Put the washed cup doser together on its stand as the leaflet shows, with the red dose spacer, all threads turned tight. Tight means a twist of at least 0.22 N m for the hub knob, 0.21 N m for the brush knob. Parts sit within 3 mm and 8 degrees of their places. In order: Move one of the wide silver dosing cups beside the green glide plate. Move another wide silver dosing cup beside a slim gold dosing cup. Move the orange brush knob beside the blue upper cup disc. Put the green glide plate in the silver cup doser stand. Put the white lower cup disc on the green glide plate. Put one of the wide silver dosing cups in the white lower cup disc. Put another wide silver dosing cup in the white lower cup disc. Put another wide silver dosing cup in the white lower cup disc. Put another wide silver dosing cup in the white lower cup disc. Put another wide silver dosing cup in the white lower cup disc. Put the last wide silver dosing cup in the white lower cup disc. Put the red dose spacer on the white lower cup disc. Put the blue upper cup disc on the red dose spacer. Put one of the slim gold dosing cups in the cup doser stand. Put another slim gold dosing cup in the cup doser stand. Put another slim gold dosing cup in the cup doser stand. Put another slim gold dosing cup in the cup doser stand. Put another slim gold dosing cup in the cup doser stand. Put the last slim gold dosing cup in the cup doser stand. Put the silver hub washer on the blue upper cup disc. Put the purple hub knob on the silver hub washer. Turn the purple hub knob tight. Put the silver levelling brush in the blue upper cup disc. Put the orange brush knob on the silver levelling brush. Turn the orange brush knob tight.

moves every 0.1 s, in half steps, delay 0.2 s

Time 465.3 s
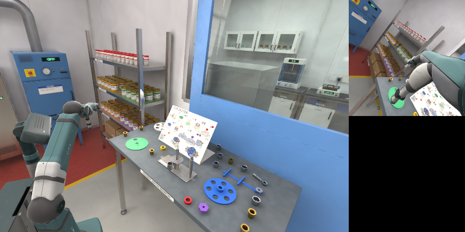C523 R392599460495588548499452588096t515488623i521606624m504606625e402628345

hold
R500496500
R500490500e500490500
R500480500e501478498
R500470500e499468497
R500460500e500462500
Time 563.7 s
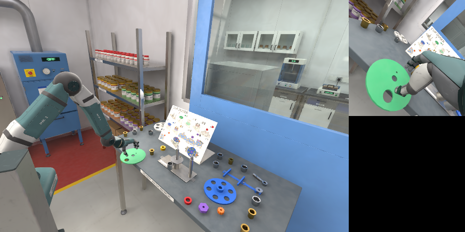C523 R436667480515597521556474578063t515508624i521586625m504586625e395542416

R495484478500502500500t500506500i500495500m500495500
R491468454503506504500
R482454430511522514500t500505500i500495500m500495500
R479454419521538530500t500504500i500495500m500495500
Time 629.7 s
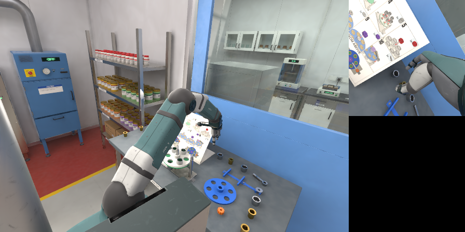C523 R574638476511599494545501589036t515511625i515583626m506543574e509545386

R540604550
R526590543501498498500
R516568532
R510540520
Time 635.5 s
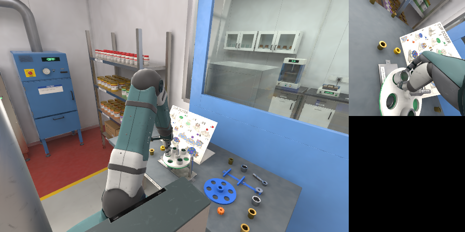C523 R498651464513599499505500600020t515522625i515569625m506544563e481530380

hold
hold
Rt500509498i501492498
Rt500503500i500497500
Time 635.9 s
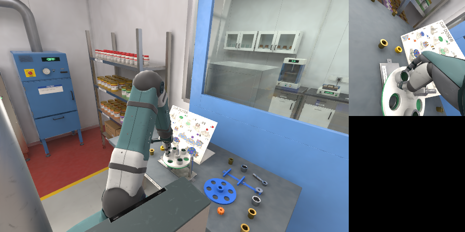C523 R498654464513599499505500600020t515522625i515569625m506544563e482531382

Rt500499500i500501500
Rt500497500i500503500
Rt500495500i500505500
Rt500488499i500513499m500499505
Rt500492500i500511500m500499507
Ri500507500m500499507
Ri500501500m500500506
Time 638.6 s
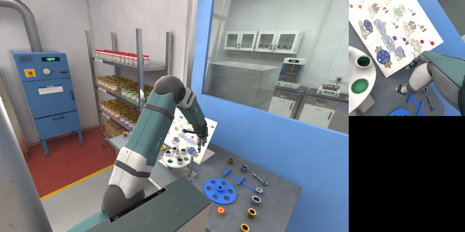C523 R555644462505600496549501587036t515511625i515582625m506543574e503536380

R639548493504524502500
R639546493504522502500
R637548492504522502500
R636548494504520502500
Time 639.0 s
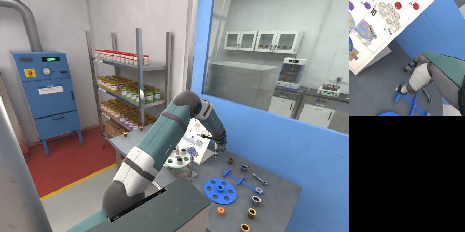C523 R584654461502600497564501577036t515511625i515582625m506543574e518551385

R631546494504520500500
R621542493504518500500
R594534494503514499500
R566524496503508499500
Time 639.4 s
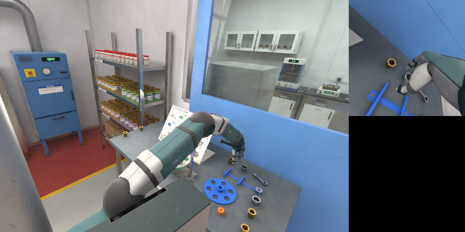C523 R611663460500600499575501566036t515511625i515582625m506543574e532571386

R534514498
R512506497501502498500
hold
hold
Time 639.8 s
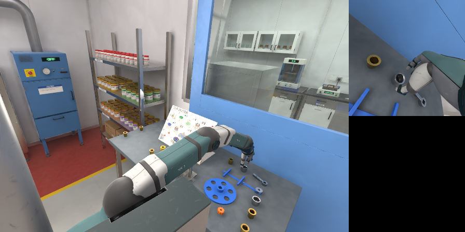C523 R619666460500600499577501563036t515511625i515582625m506543574e536581386

R499514502t500504500i500495500
R499526502
R499532502t500504500i500495500
R499528502t500504500i500495500
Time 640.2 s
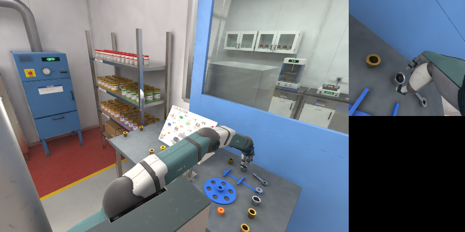C523 R619668460500600500577500563033t515513625i515580625m506543574e536582386

R499516502t500504500i500495500
Rt500504500i500495500
Rt500504500i500495500
Rt500505500i500495500
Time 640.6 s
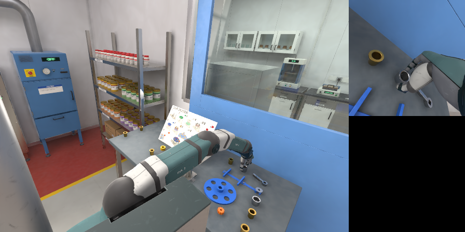C523 R619673460500600500577500563025t515518625i515573625m506543574e536586387

R500500500500500500500i500499500
Rt499500500i500499500
Rt500504499i501495499m500500499
Rt500508498i501491498m500500497
R500496500t501511498i502489498
R500488500m500500497
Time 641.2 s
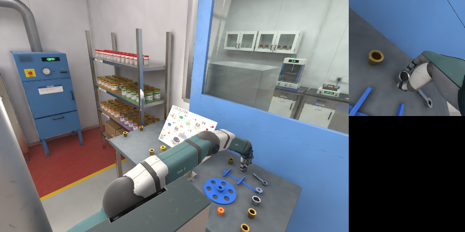C523 R619673460500600500577500563020t515521625i515570625m506543574e536586387

R498468499i501489498m500500497
R496444500m500500497
R483414499500498500500m500500497
R464394496500496500500
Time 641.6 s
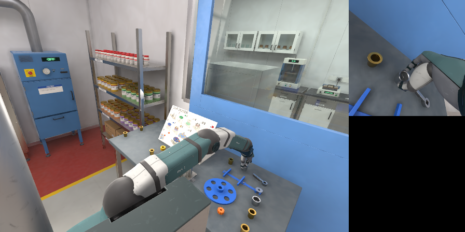C523 R619666460500600500577500563019t515522624i515569625m507543569e536581387

R433396492500494500500t501511498m500500497
R405416490499492502500
R381442490499488502500m500500497
R370464489499486502500
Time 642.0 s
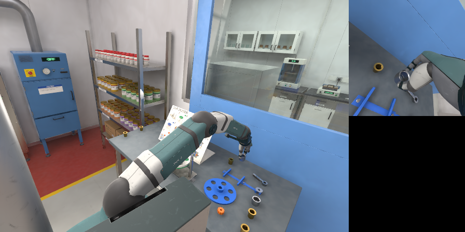C523 R609648459501600500575499566019t515522624i515569625m507543566e530564384

R366476489499486502500
R364478488499484502500m500501499
R363480490499484502500
R363480490499482502500
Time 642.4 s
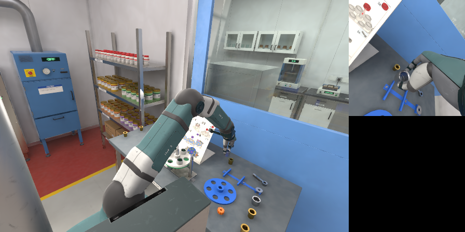C523 R582641456501600501569499573019t516522624i515569625m507543564e515543379

R361480489499482502500
R361480489499480502500
R360482491497478501500
R359482493497478501500
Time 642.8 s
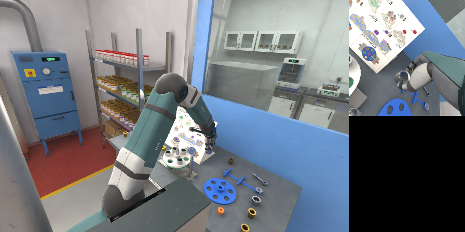C523 R554636454501600501559499581020t516522624i515569625m507544563e501531373

R358480490498476504500
R358482490499476502500
R360496491499474502500
R370516494499474502500
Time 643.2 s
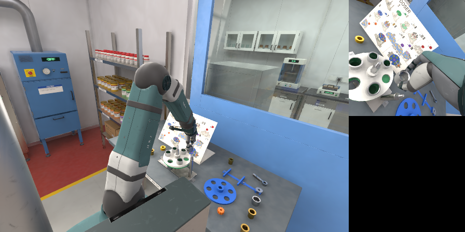C523 R526632451501600500544499590020t516522624i515569625m507544563e488523365

R404552497499480502500
R443582499499488502500
R471580501
R488558503
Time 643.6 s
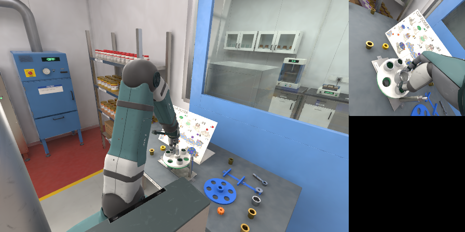C523 R503641449501600500529500596020t516522624i515569625m507544563e481522365

R494528499
R496510498
hold
hold
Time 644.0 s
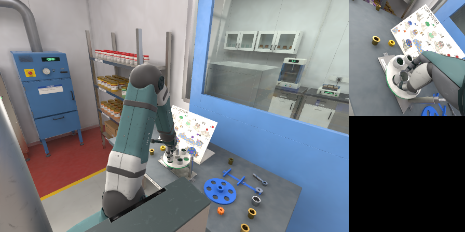C523 R502649449500600500528500596020t516522624i515569625m507544563e483525371

R499500502499496497500
R497504501498492495500
R498516499500492496500
R500526500
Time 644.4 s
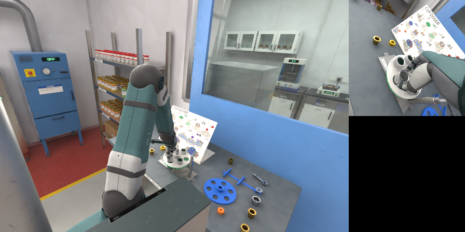C523 R502650450501600500526500596020t516522624i515569625m507544563e483525372

R502518501500500500500
R500506500
hold
hold
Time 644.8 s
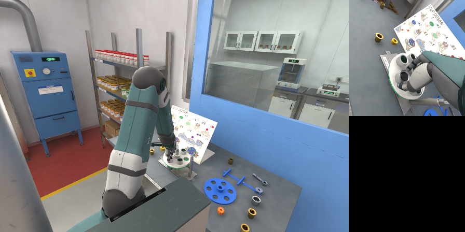C523 R502653450503600499524500597020t516522624i515569625m507544563e483527375

Rt501508498i501492498
Rt500503500i500497500
Rt500499500i500501500
Rt500497500i500503500
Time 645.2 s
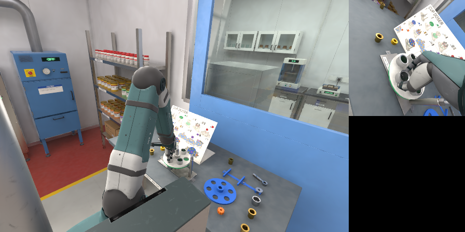C523 R502653450503600499524500597020t516522624i515569625m507544563e483527375

Rt500495500i500505500
Rt500488500i500513500m500499505
Rt500492500i500510500m500499507
Rm500499507
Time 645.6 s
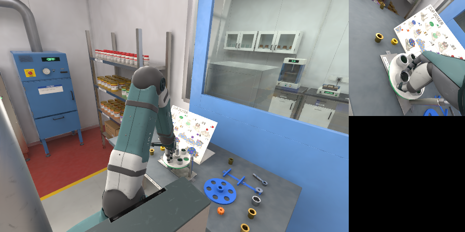C523 R502653449503600499524500597029t515516625i515576626m507544564e483527375

Rm500500506
hold
hold
R500498500t500501500m500500501
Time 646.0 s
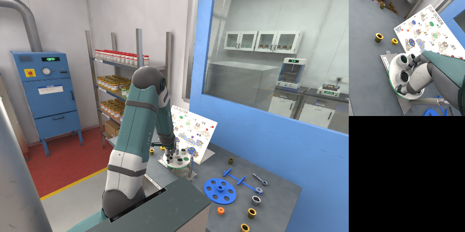C523 R502653450503600499524500597037t515511624i515582626m507543572e483527375

R500496500
R500494500
R500490500
R500470500
R503446499
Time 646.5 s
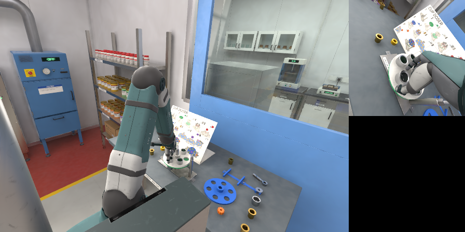C523 R502652450503600500524500597036t515512624i515582626m507543574e483526374

R514416493500504500500
R531400486500508500500
R562412472500516500500
R595440459499526502500
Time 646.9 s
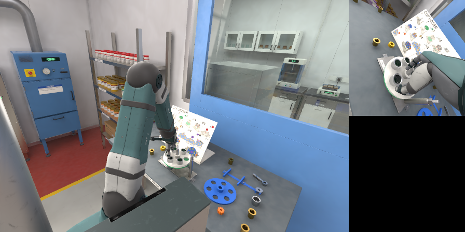C523 R504639449503600500526500597036t515512624i515582626m507543574e480521361

R614476450499532502500
R623504446500532500500
R629520444500532500500
R631524443500534500500
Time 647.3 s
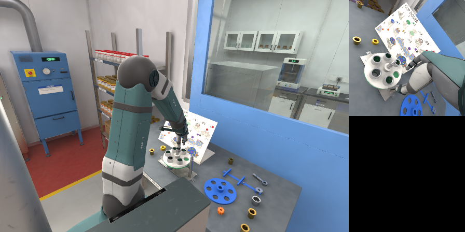C523 R523629440502600500544500590036t515512624i515582626m507543574e482519354

R630526440500532500500
R630524440500532500500
R630524440500530500500
R631524438500530500500
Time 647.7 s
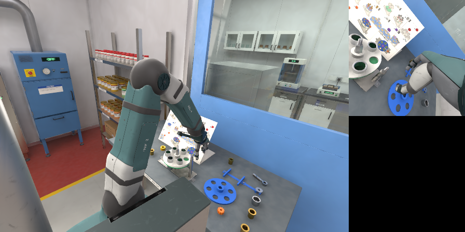C523 R545632431501600499562500579036t515512624i515582626m507543574e489520355

R631526438500528500500
R629526437501528498500
R628528439501526498500
R624534439501524498500
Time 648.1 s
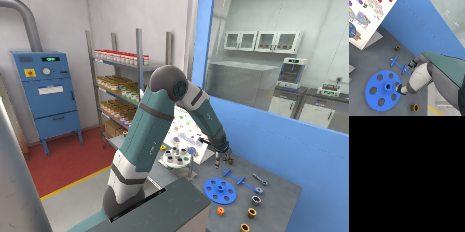C523 R571637419500600499577501563036t515512624i515582626m507543574e501524358

R618552443501522498500
R607570447501518498500
R587586457500514500500
R567594466501510498500
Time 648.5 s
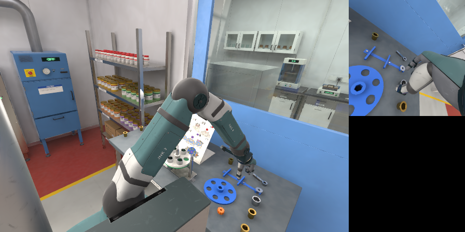C523 R599646407500600500588500547036t515512624i515582626m507543574e520536359

R544584477501506498500
R525562485501504498500
R510534494
hold
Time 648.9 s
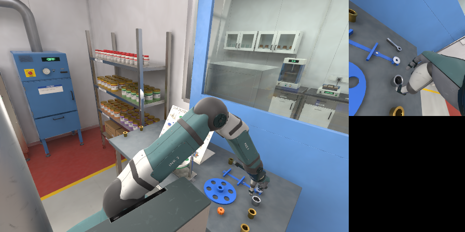C523 R611662401499600500591501541036t515512624i515582626m507543574e530546361

hold
R499502497
hold
hold
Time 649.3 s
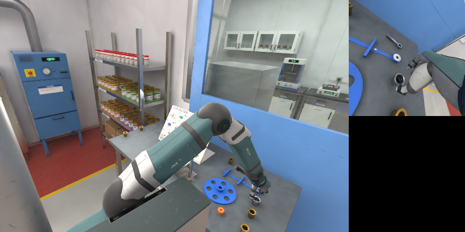C523 R612666400500600500591500540036t515512624i515582626m507543574e533548361

hold
R501500498
hold
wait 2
R500514500t500505500i500496500
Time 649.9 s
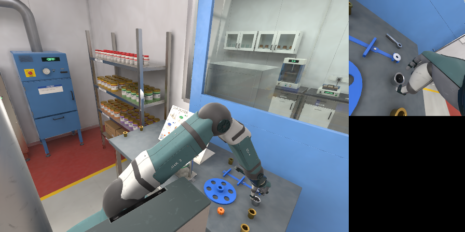C523 R612666400500600500591500540036t515512624i515582626m507543574e533548361

R500526500
R500532500i500495500
R500526500t500504500i500495500
R498516499t500504500i500494500
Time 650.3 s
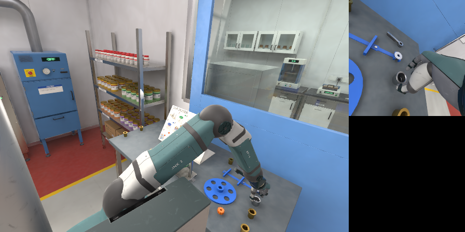C523 R612670400500600500591500540030t515515624i515579626m507543574e534550361

Rt500504500i500494500
Rt499504500i500494500
R500500500t499504500i500493500
Rt500504500i500498500
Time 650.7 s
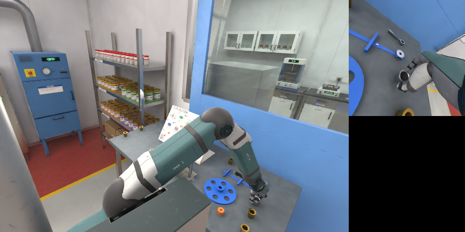C523 R612673400500600500591500540022t515520624i515572626m507543574e536552362

Rt501502499i501496499
Rt501506499i501492498m500500499
Rt501510498i502488497m500500497
R500496500
R500488500t500511498m500500497
R500468500m500500497
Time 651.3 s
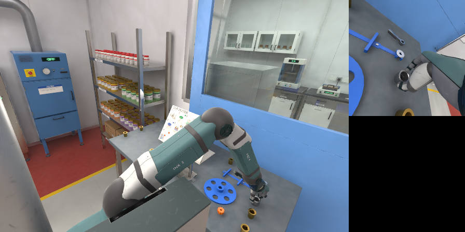C523 R612673400500600500591500540020t515521624i516569625m507543572e536552362

R496446503t501511498m500500497
R481422513500496500500m500500497
R461408526500492500500
R431418543500486500500m500500497
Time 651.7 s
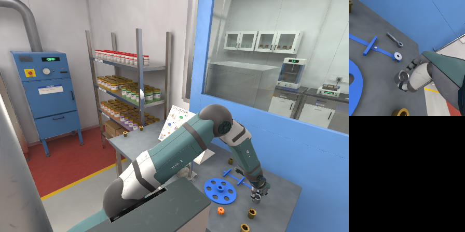C523 R612667400500600500591500540020t515521624i516569625m507543569e533549361

R408440558499482502500
R397458568499480502500
R392466573499478502500m500501498
R390468574500476500500
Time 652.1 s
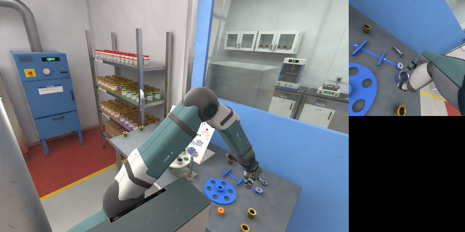C523 R599650408501600500587500549020t515521624i516569625m507543565e520536361

R387468575500474500500
R386468577499474502500
R386470577499474502500
R386470577501474503500
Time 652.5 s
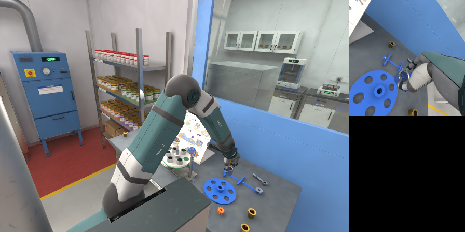C523 R577643423501600500578499563020t515521624i516569625m507544563e507529362

R386468577502472501500
R386468577500472500500
R386472577499472502500
R386486577501472503500
